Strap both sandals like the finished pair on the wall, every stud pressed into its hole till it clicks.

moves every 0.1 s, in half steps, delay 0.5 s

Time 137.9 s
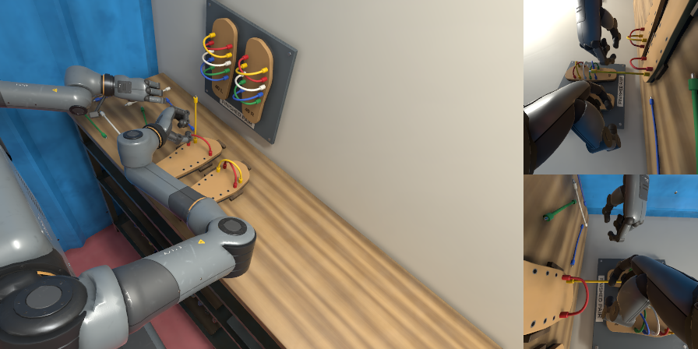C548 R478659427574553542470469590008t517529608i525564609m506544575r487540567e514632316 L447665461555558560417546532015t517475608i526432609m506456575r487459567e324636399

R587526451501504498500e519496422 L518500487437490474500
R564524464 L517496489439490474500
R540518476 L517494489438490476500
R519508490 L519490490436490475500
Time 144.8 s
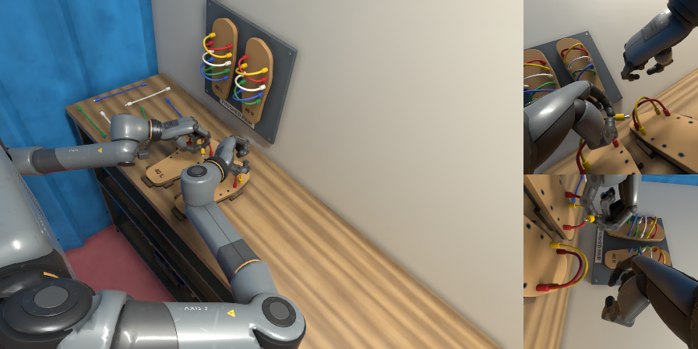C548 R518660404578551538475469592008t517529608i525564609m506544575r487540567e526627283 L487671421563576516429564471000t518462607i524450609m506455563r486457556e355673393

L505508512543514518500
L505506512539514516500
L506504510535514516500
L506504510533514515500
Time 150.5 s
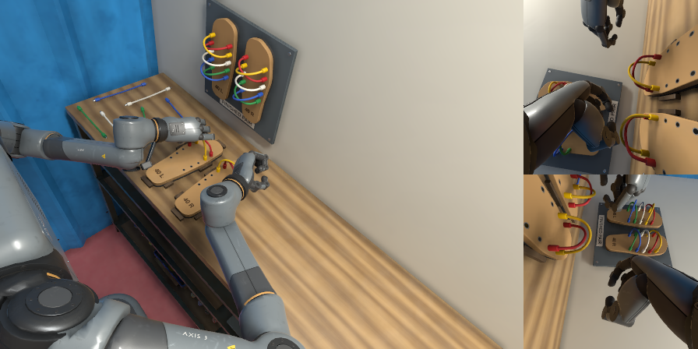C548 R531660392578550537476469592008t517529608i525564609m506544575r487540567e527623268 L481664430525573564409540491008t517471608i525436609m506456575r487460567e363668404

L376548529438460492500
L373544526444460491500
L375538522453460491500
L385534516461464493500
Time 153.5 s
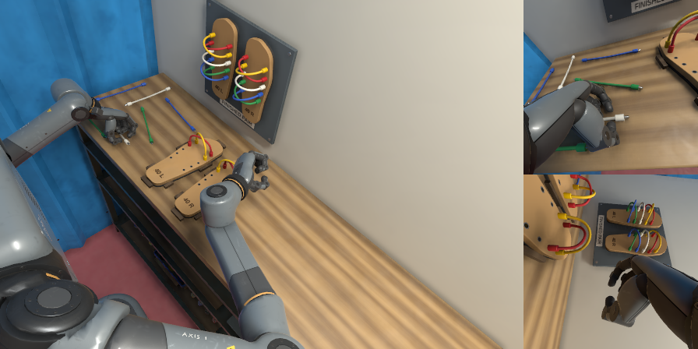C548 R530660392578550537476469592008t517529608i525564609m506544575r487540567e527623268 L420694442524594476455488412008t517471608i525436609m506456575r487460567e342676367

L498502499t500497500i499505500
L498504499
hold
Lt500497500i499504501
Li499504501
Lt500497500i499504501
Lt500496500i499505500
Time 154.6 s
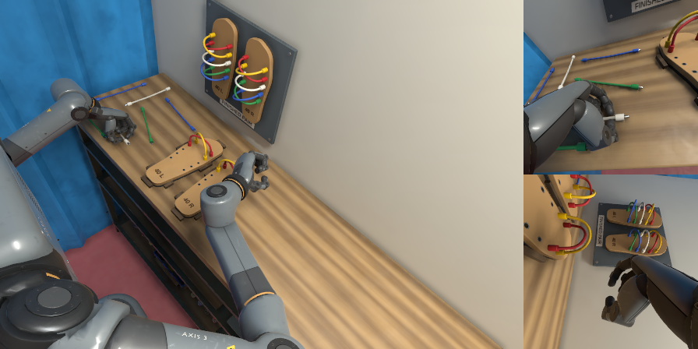C548 R530660392578550537476469592008t517529608i525564609m506544575r487540567e527623268 L420694442524594476455488412000t517466608i525445609m506456575r487460567e342676367

Lt503483490i499516488m500500497r500500498
L500500500t505473482i498523479r500500497
L500492500t505472480i498525477m500500497
L500484500500502500500t504474482i498523479m500500497r500500497
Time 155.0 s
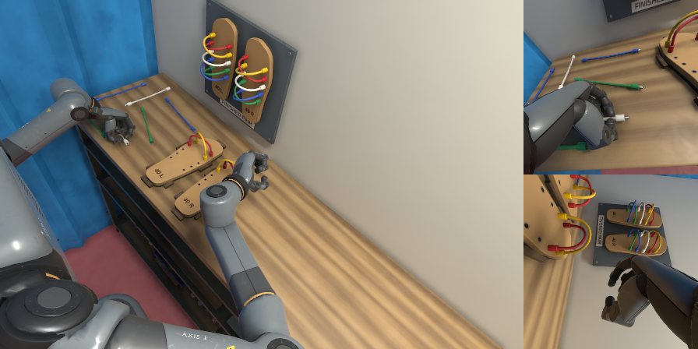C548 R530660392578550537476469592008t517529608i525564609m506544575r487540567e527623268 L420694442524594476455488411000t517465608i524448610m506456575r487460567e342676367

L500480500t503478486i498521483m500500497r500500497
L502476501t503481489i499517487m500500497r500500497
L500476500t502485492i499514490m500500497r500500497
L500484500t501486493i499513491m500500497r500500497
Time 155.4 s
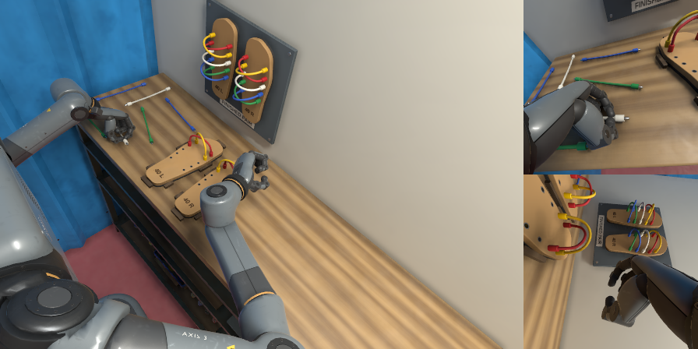C548 R530660392578550537476469592008t517529608i525564609m506544575r487540567e527623268 L420693442524594475455488412000t518463607i524449609m506456572r487460564e342676368

Lm500500497
Lm500500497r500499498
Lm500500497
Lm500499498r500499499
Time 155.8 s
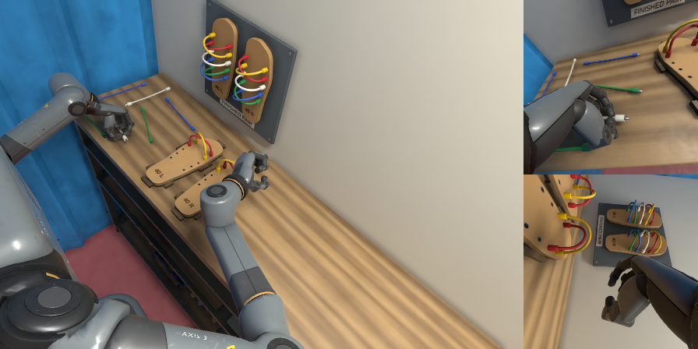C548 R530660392578550537476469592008t517529608i525564609m506544575r487540567e527623268 L420688442523594475454488412000t518463608i524449609m506456568r487460560e342676370

L502492501502502501500r500499499
L504482502504506500500r500499499
L511476508511518501500r500499499
L521476516521534502500
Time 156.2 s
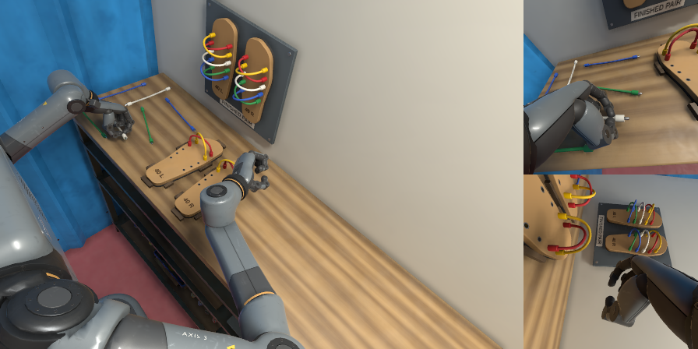C548 R530660392578550537476469592008t517529608i525564609m506544575r487540567e527623268 L420688442523594475454488412000t518463608i524449609m506456564r487459558e342676370

L531482519532548503500r500499500
L540492519538556504500t502485492i499515490
L546494515543560505500t503482489i499517487
L549494510546558504500t503479487i499519484
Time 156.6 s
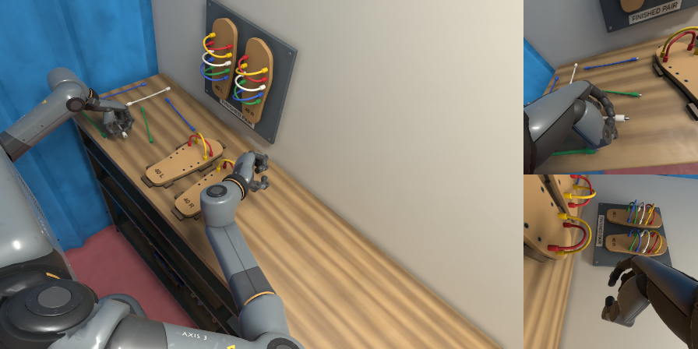C548 R530660392578550537476469592008t517529608i525564609m506544575r487540567e527623268 L421685443521595478448491415000t518463608i524449609m506455563r487458557e342675373

L555494502549556501500t503477485i498521482
L562490494552556500500t504474482i498523479
L570488483553552499500t505472480i498525477
L580486472553550494500
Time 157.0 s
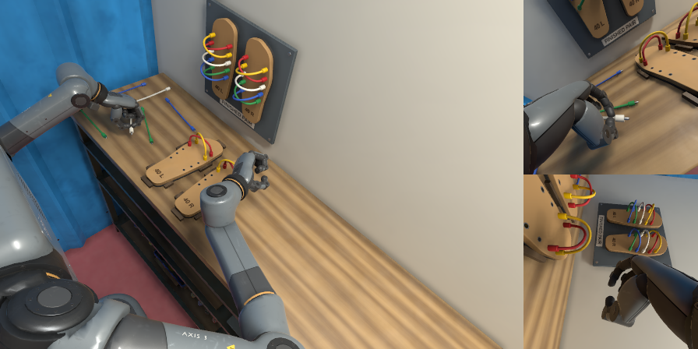C548 R530660392578550537476469592008t517529608i525564609m506544575r487540567e527623268 L429682448512599498419509443000t518463608i524449609m506455563r486457557e340671381

L589484461552546491500
L595482448549542489500
L597480436545536488500e538522502
L598480430540528485500e548534494
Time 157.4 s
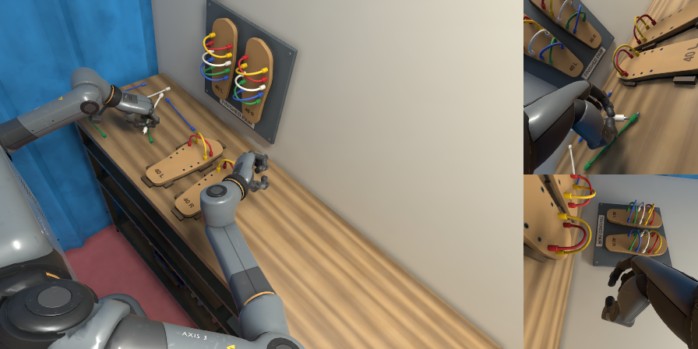C548 R530660392578550537476469592008t517529608i525564609m506544575r487540567e527623268 L443680448517594531403521487000t518463607i524449609m506455563r486457557e340668387

L598478425532524483500e557536490
L596478422525520484500
L589478421520516483500
L585480421516514483500
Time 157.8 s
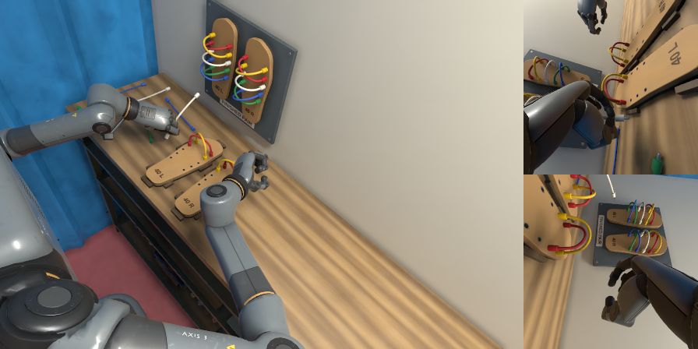C548 R530660392578550537476469592008t517529608i525564609m506544575r487540567e527623268 L464675438536575555407525527000t518462607i524449609m506455563r486457557e346670390

L569484434511510488500t504476484i499522481m500500499r500500499
L547488455506506492500t503480488i499519485m500499498r500499498
L525492475503504495500t502483491i499516488
Lt501486493i499514491m500500499
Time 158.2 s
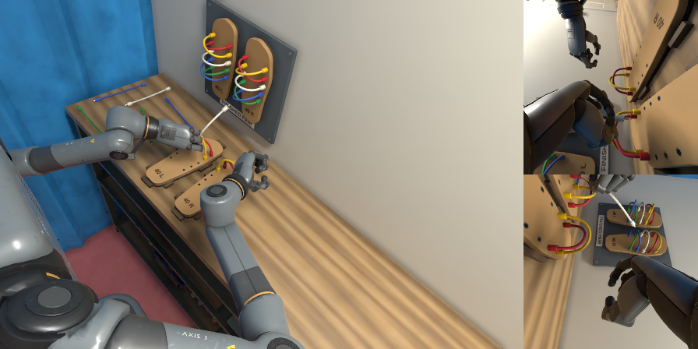C548 R530660392578550537476469592008t517529608i525564609m506544575r487540567e527623268 L486670421553557562416528546000t518462607i524449609m506455563r486457557e359678386

Lm500501501r500500501
Li499514490
L500500500
hold
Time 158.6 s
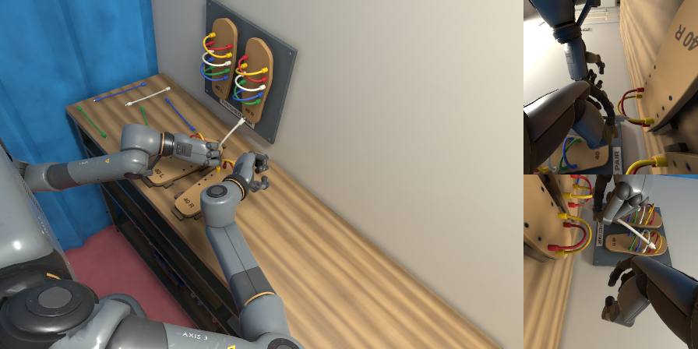C548 R530660392578550537476469592008t517529608i525564609m506544575r487540567e527623268 L497667410560550563420530552000t518463608i524449609m506454562r486456555e369682383

Lr500501500
hold
hold
hold
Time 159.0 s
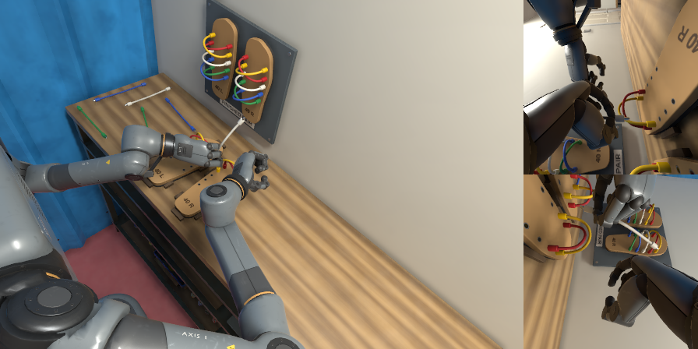C548 R530660392578550537476469592008t517529608i525564609m506544575r487540567e527623268 L497667410560550562421531553000t518463608i524449609m506455563r486456556e369682383

hold
hold
L499516502
L499532502
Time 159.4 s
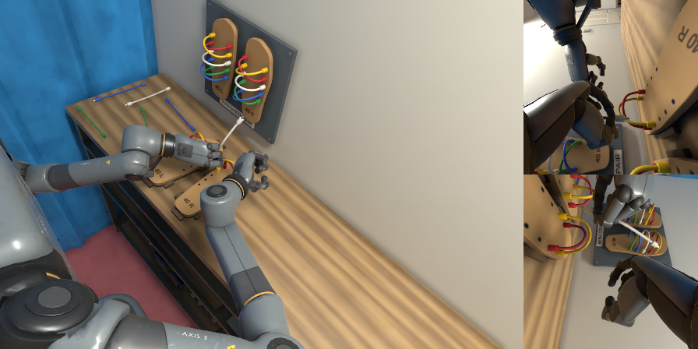C548 R530660392578550537476469592008t517529608i525564609m506544575r487540567e527623268 L497667410560550562421531553000t518463608i524449609m506455563r486457556e369682383

L499544502501500498500
L501548503e488506476
L501538503e494504481
L499522502e496502491
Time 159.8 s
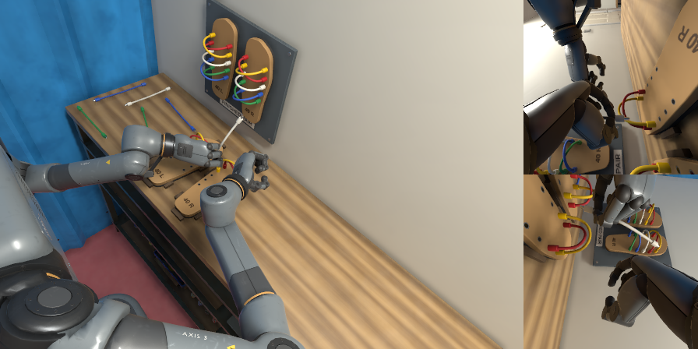C548 R530660392578550537476469592008t517529608i525564609m506544575r487540567e527623268 L497668410561550562421531553000t518463608i524449609m506455563r486457556e368682382

L499514502e497502496
L500510500e497502496
L500508500e497500496
L498508499e497500496
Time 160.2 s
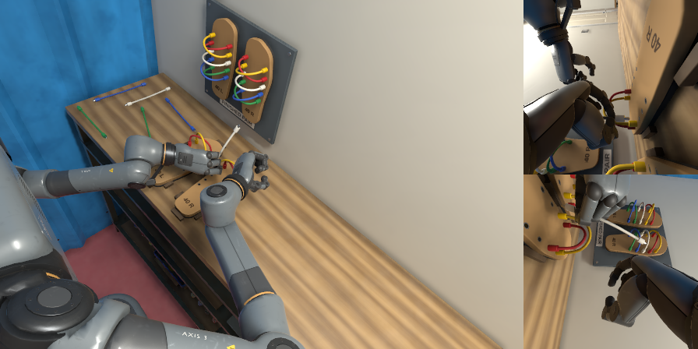C548 R530660392578550537476469592008t517529608i525564609m506544575r487540567e527623268 L498677411561549562421531553000t518463608i524449609m506455563r486457556e366683378

L498508499e499500497
L500508500e498500499
L497508501496500503500t502483490i499516487m500500501e497500501
L494508499495500504500t503480488i499518485
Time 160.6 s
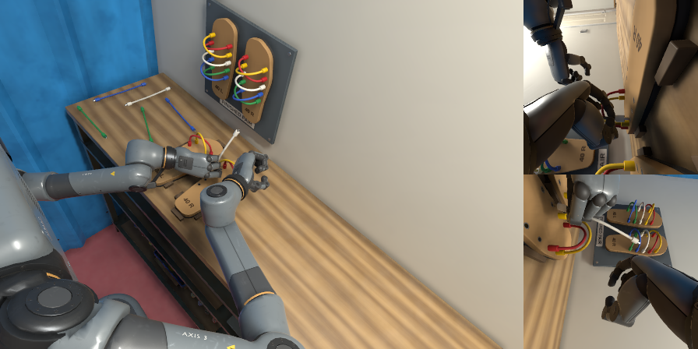C548 R530660392578550537476469592008t517529608i525564609m506544575r487540567e527623268 L498680411561549562421531553000t518463608i524449609m506455563r486457556e366683377

L490510497494500506500t503478486i498521483
L489512499494500506500t504475484i498523480
L493512501t504474482i498524478
Lt504475483i498523479r500500501
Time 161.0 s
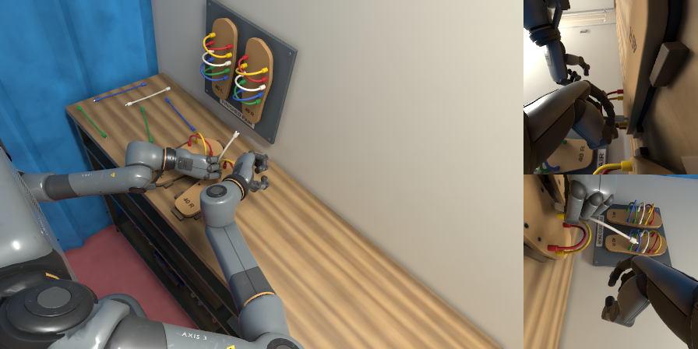C548 R530660392578550537476469592008t517529608i525564609m506544575r487540567e527623268 L497681411561550562421531553000t518463608i524449609m506455563r486457556e366683377

Li498524479
Lt504474482
Li498524478
Lt504473481i498525477
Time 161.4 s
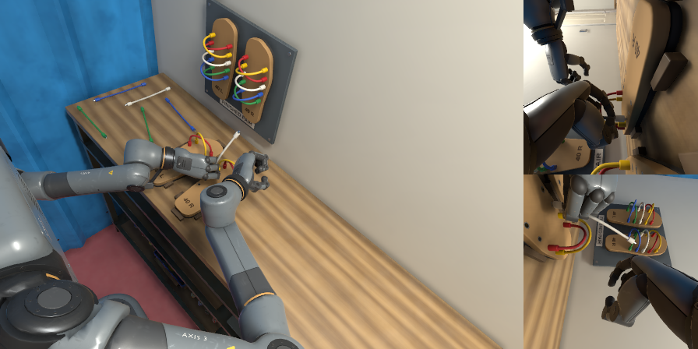C548 R530660392578550537476469592008t517529608i525564609m506544575r487540567e527623268 L496681410560553560420531552000t518462608i524449609m506455564r486457556e365683378

Lt505473481
L496514503t505473480i498525476
L494520506
L494524506
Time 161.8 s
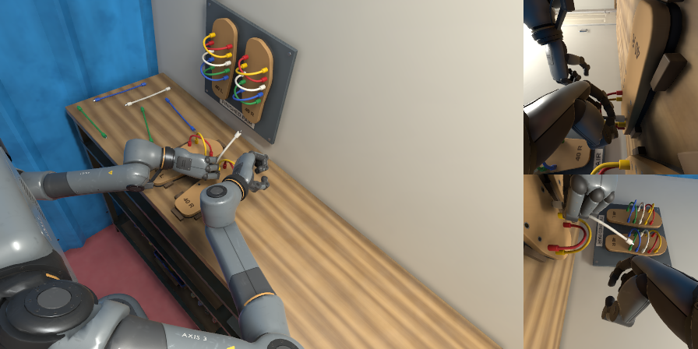C548 R530660392578550537476469592008t517529608i525564609m506544575r487540567e527623268 L496681410560553560420531552000t518462608i524449609m506455564r486457557e365683378

L494528506
L497526505
Lr500500499
hold
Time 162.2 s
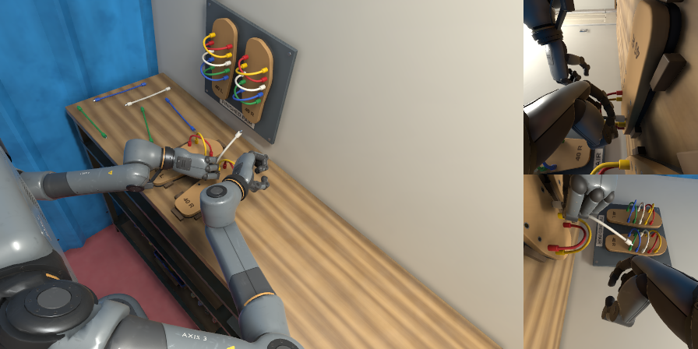C548 R530660392578550537476469592008t517529608i525564609m506544575r487540567e527623268 L496681410560552560421531552000t518462607i524449609m506455564r486457557e364683378

hold
hold
R512504490500494500500 L496512503t504474481i498525477
R525506475500486500500 L496502503t502483489i499516487m500501503r500501503
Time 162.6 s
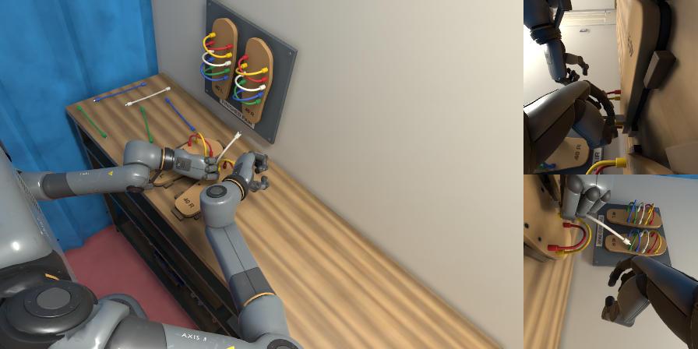C548 R530660392578550537476469592008t517529608i525564609m506544575r487540567e527623268 L496682410560552560421532552000t518462607i524449609m506455564r486457557e364682378

R543504457500476500500 L498500504t500500498i501497497m500500506r500501506
R555500448500470500500 Lt499512500i502484499m500502508r500502509
R549498454498474499500 L497500501t499515501i502483500m500501508r500502507
R537498468497480501500 Lt499515502i501485501m500500505r500501506
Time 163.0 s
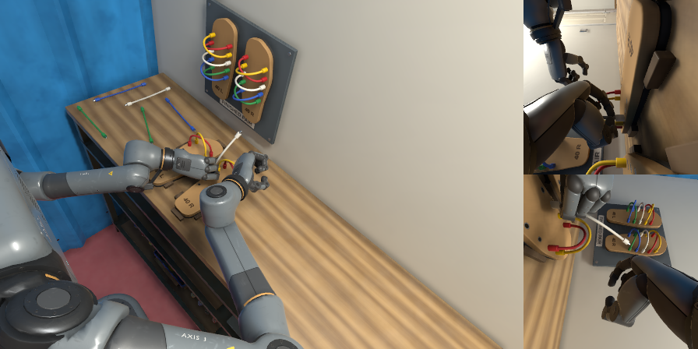C548 R531660391578550539474469591008t517529608i525564609m506544575r487540567e527623266 L496682410560553560420531552000t518462607i524448609m506455564r486457556e364683378

R522500484 L496498495t500506501i501495501m500499503r500500504
L489496490t500501500i500500501r500500501
L477492479498500499500i500502500
L466488471494498499500r500500499
